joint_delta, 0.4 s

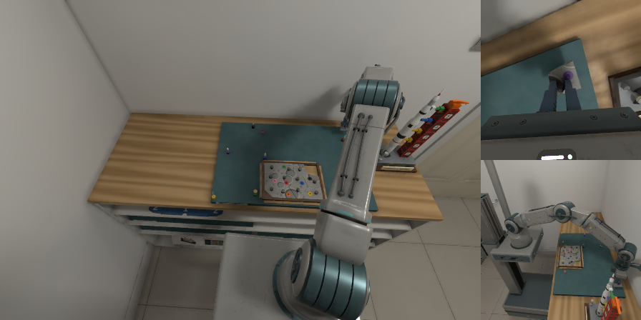R joints 15 64 -14 55 15 63 -15, 701 -239 90, 0 1 -100, -21 -98 -1, 13. Torso joints 535. Base. Camera -4 157 756, 57 6 -82, 10 -99 0

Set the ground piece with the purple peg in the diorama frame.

R496341576813424340203487 B500500500
